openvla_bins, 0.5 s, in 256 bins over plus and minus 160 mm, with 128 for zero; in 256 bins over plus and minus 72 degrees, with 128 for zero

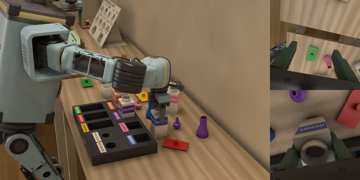R 100 110 1504, 1 90 43, 28 41 -87, 56. L -344 -367 2020, 0 90 43, 95 -14 29, 71. Base. Camera 829, -1 -90 -43

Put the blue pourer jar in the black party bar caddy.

125 110 114 128 128 128 118 128 128 128 128 128 128 164 128 128 128
